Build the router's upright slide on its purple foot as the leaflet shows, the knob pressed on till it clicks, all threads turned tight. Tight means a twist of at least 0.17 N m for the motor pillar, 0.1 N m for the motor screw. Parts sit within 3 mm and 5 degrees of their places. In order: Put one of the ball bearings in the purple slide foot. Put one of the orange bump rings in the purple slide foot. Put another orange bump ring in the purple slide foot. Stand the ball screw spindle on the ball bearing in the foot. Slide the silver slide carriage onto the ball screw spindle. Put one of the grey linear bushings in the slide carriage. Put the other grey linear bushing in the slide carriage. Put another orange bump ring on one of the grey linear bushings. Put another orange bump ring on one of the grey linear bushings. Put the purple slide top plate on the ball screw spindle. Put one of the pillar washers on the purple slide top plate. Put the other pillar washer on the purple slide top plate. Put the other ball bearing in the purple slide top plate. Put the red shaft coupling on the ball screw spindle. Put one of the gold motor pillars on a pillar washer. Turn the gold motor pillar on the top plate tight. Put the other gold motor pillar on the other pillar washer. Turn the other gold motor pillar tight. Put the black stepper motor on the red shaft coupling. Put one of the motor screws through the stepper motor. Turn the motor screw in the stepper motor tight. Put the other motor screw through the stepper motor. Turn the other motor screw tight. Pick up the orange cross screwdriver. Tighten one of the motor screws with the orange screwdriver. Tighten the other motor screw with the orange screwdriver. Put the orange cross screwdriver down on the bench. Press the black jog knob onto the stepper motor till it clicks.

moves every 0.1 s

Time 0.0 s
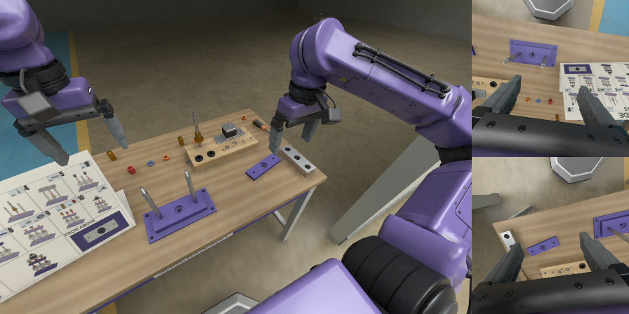C546 R538579339500600500410500457094e610553307 L434563316500600500410500457094e416513234 E474546

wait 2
L503500501501499498500
L507500503502498494500
L514500505504497490500
L519498508506496485500e494501495
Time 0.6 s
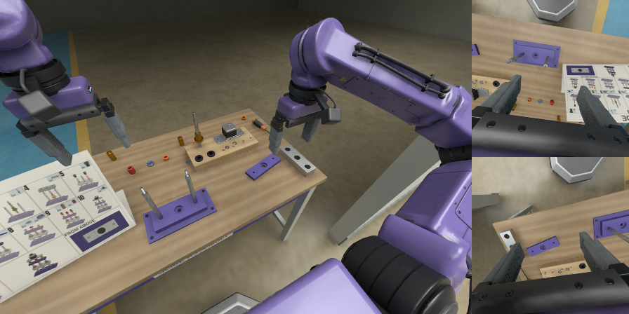C546 R538579339500600500410500457094e610553307 L435563316504600502411505455094e415513234 E474546

L525496511509494480500e492501493
L530491515511492475500e491501491
L534486519513489470500e488503489
L536478524515486466500e485504488
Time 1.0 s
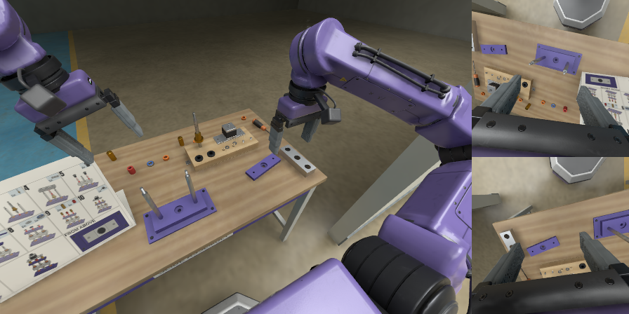C546 R538579339500600500410500457094e610553307 L444561320526596512418528451094e413513231 E474546

L534469528517483462500e483505487
L530460532518481459500e481506485
L522450536519477457500e480507484
L511442539520473455500e479509483
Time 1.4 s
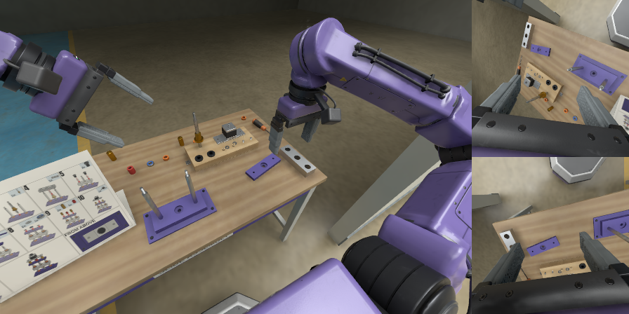C546 R538579339500600500410500457094e610553307 L454551329556575535446565446094e408515228 E474546

L496436542520469454500e478510481
L478433542519465453500e478511480
L459434541517462453500e477512480
L440439537514458453500e477514479
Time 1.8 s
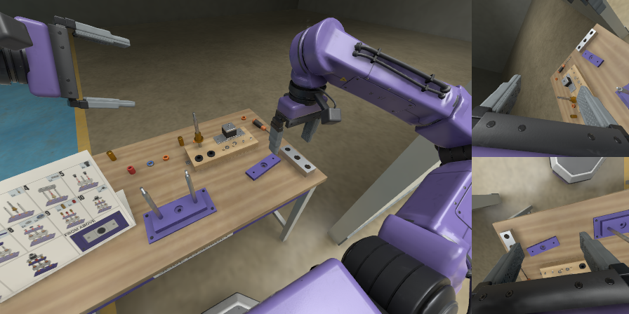C546 R538579339500600500410500457094e610553307 L451532342566535566500588453094e402518222 E474546

L423449531511455454500e477515479
L409463523506453455500e478516478
L399480515502452457500
L394498505497452458500e480518479
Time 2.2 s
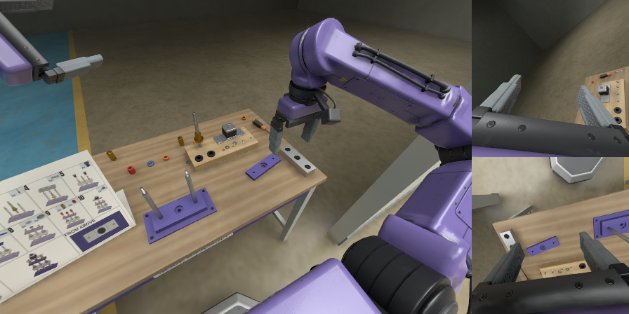C546 R538579339500600500410500457094e610553307 L431519350542506590552580471094e396522216 E474546

L394517495493453460500e481519480
L399535485488455461500e482519481
L407550476484457463500e483518482
L419560468480460465500e485517483
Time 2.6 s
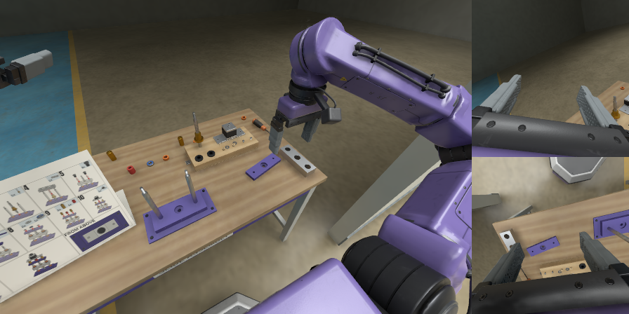C546 R538579339500600500410500457094e610553307 L397525348493506600589545504094e390527210 E474546

L434568462478464467500e487516484
L448571457477468468500e489516486
L462571455476472471500e490515487
L474567455477476473500e491514489
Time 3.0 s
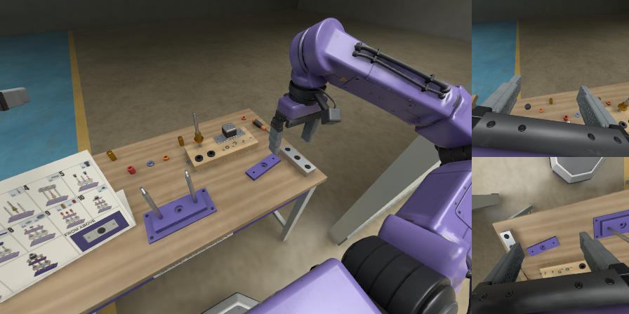C546 R538579339500600500410500457094e610553307 L378545337466534588594518529094e386533205 E474546

L485561456478480476500e493512490
L493553460480484479500e494510492
L498544464482488482500e496508493
L502535470485491485500e496507495
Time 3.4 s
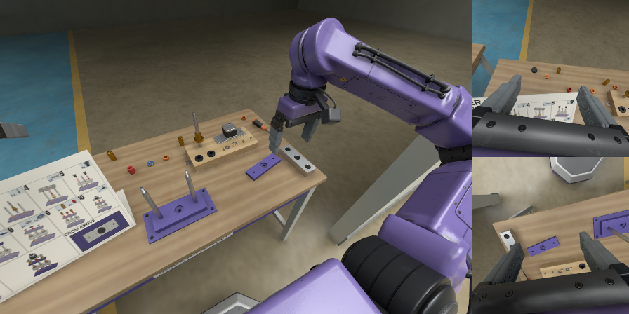C546 R538579339500600500410500457094e610553307 L374562324462559571590504544094e384537202 E474546

L503527477488493488500
L502518485492495492500
L501510492
hold
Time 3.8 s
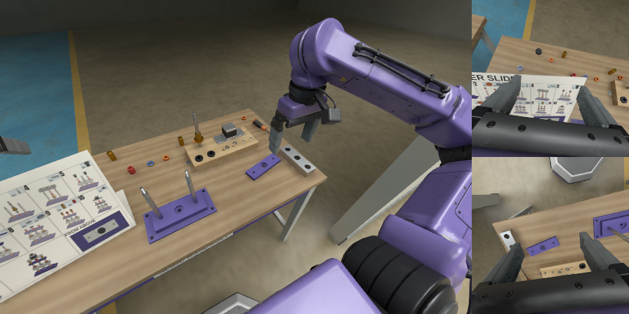C546 R538579339500600500410500457094e610553307 L375569319465569563587500549094e383538201 E474546

hold
L500500499
hold
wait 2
R498500498499500501500
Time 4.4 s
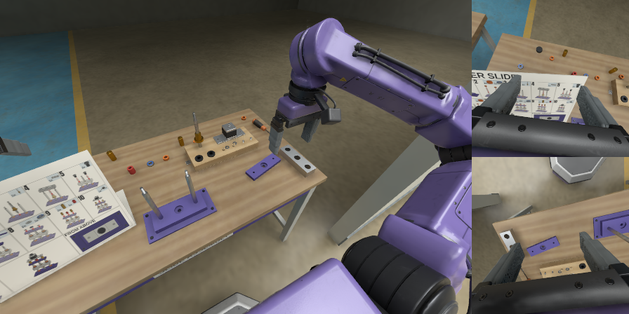C546 R538579339500600500410500457094e610553307 L375569318465571562587500549094e383538201 E474546

R494501495497501502500
R489502491495502504500
R483502487493504507500
R478502484490505509500
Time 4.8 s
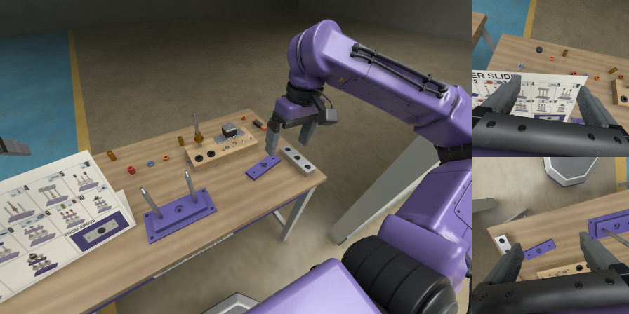C546 R535580337496600495409494459094e610553307 L375569318465571562587500549094e383538201 E474546

R472501480488507512500e498496500
R466500478485508514500e497493500
R460498476484510516500e497492499
R454495475482512518500e496492500
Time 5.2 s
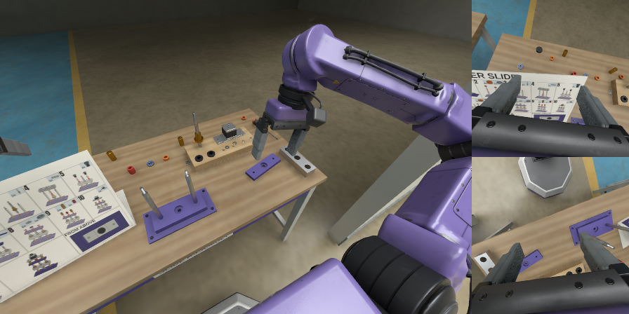C546 R525580330481596482408476469094e609551307 L375569318465571562587500549094e383538201 E474546

R449491475480515520500e496492500
R445487478479517522500e496492500
R441482482478520524500e496491500
R439478488477522525500e495491500
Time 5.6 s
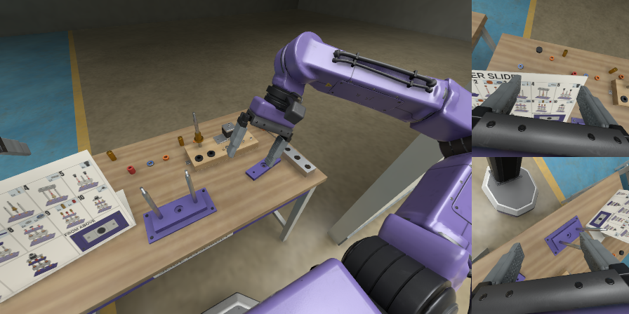C546 R509576323457584468412452492094e607548307 L375569318465571562587500549094e383538201 E474546

R437474496477525526500e495491500
R437470506477528527500e494490500
R439467518478531527500e495490499
R443465530479534528500e495490499
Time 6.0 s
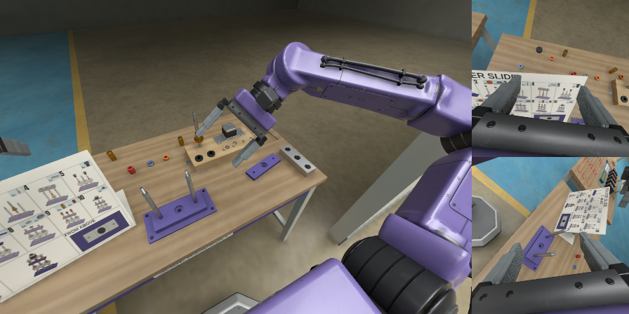C546 R490568325428561467431434528094e605545308 L375569318465571562587500549094e383538201 E474546

R449465542480537527500e495490498
R456464553481540527500e496490498
R466460563481542528500e496490497
R476454572481544530500e497492497
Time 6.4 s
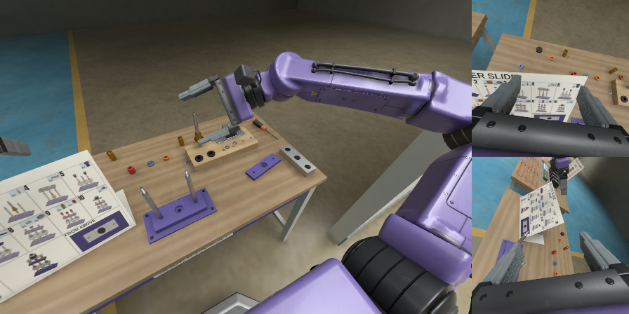C546 R477557340406533490468429563094e603542307 L375569318465571562587500549094e383538201 E474546

R489449579481545531500e498494497
R503448585480547530500e498496498
R518453588479549528500e499497498
R531465588476550523500e500498499
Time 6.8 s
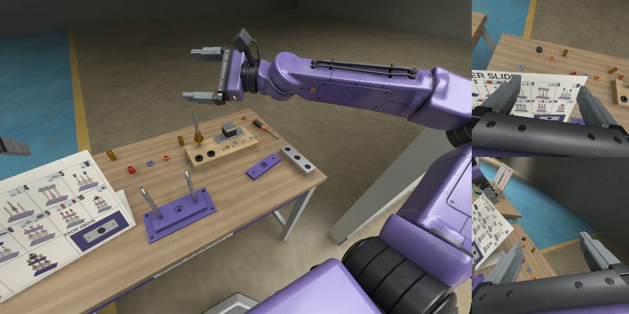C546 R476542364405506532522443579094e602539307 L375569318465571562587500549094e383538201 E474546

R542481583474549518500
R549499574472547512500e499498500
R553517562470544507500e500499500
R554529549468540503500e500500500
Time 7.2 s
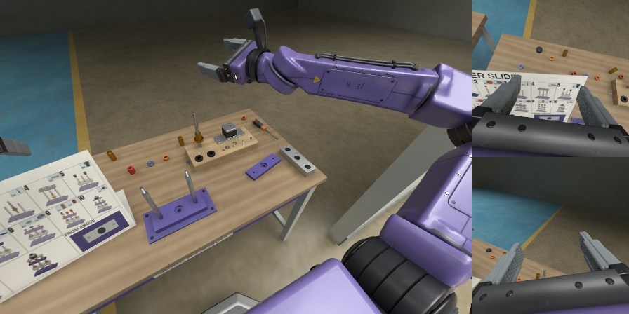C546 R490541386429509570565470570094e602539306 L375569318465571562587500549094e383538201 E474546

R553539535467536499500e499499500
R549545521466531497500e499498499
R544547508467527495500e498497499
R538546497468522494500e498497499
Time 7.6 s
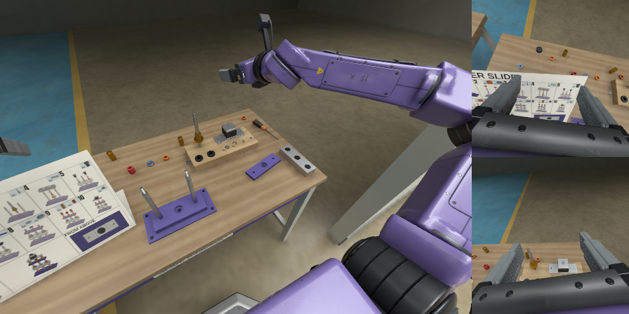C546 R505553393454536581585490552094e602539306 L375569318465571562587500549094e383538201 E474546

R532542490470518493500e498496499
R527537485472514494500e498497500
R521532483475511494500e498497500
R517526482479508495500
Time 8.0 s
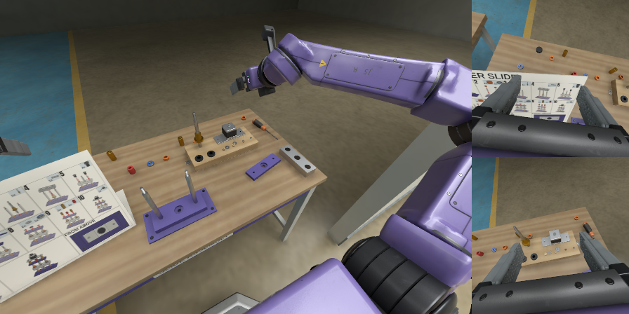C546 R513564389469560573591498541094e602538306 L375569318465571562587500549094e383538201 E474546

R512521484483506496500
R508514487488504497500
R505509492
R503504496496501499500
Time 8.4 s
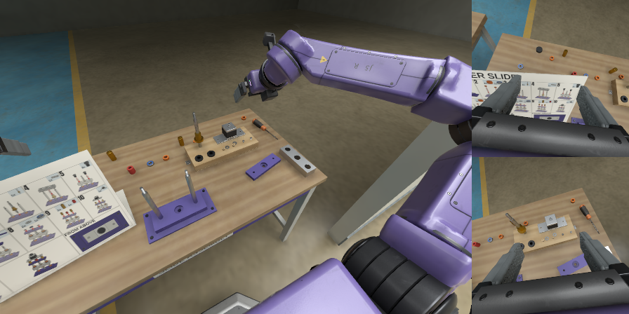C546 R515569386473570567593500537094e601538306 L375569318465571562587500549094e383538201 E474546

hold
hold
hold
hold
B506500506
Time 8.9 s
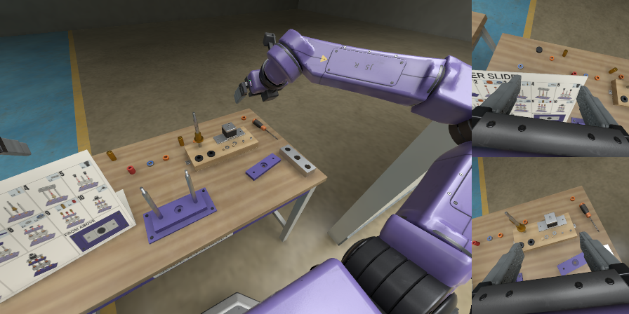C546 R516569386474571566593500537094e601538306 L375569318465571562587500549094e383538201 E474546

B518500516
R499501501 B533501530
R496503504 B546502542
R495504505 L495504504 B556503551
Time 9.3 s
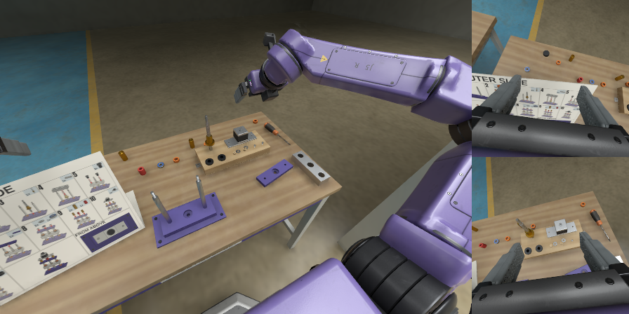C546 R515569386473570566593500537094e601538307 L375569318465570562587500550094e382538202 E474546

B563503556
R497500500 L498501498 B567503559
B567504560
B563503557
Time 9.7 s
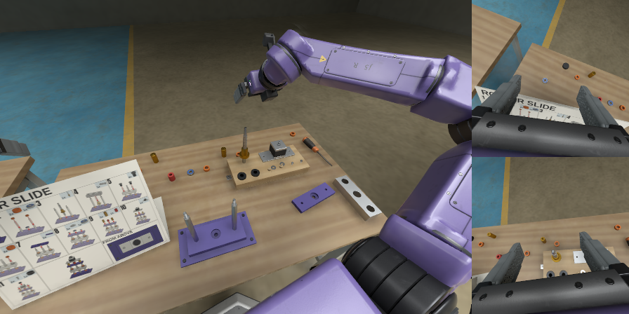C546 R515569386474571566593500537094e601537306 L375569318465571562587500549094e383538201 E474546

B555503550
R501498498 B545502539
L503497498 B532501529
B518501514
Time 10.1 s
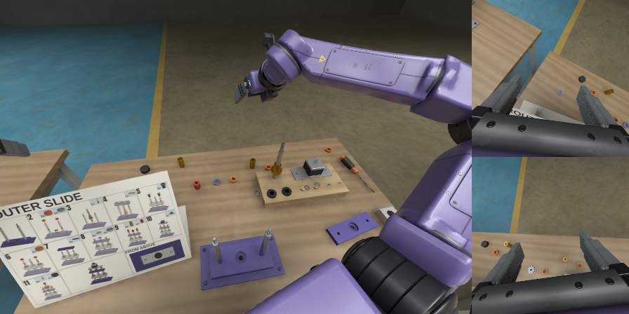C547 R515570385474571565593500537094e602537305 L375570318465571561587500549094e384538200 E474546

R505498497 L504497499 B506500508
B500500513
B499500525
R498499499 L499500498 B499500540
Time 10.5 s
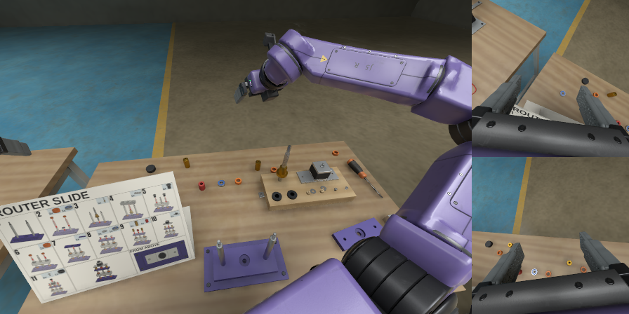C546 R515569386474571566593500537094e601538306 L375569318465570562587500549094e382538202 E474546

B500500552
L497501499 B500500562
R498499499 B500500570
L500499498 B499500576
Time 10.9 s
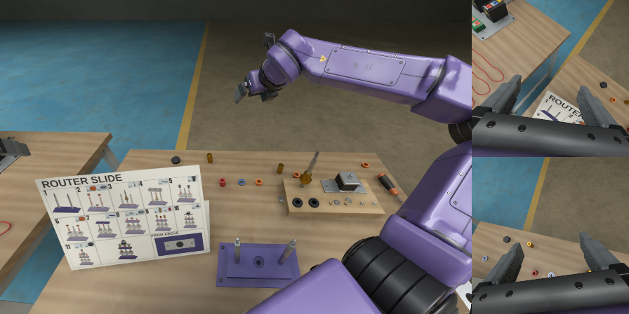C546 R515569385474571566593500537094e601537306 L375569318465571562587500549094e383538201 E474546

B500500581
R499500500 L499500499 B500500584
B500500584
B500500582
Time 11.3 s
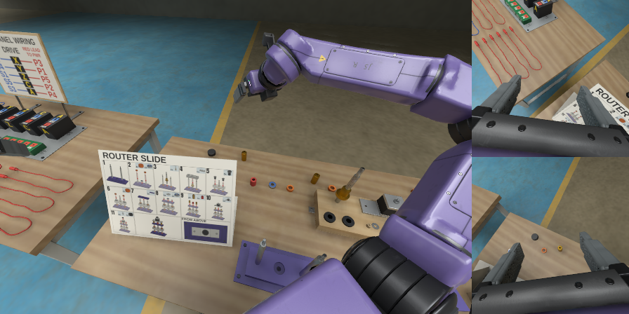C546 R515569386474571566593500537094e601537306 L375569318465571562587500549094e383538201 E474546

B500500578
B500500572
B500500564
R501500500 B500500554
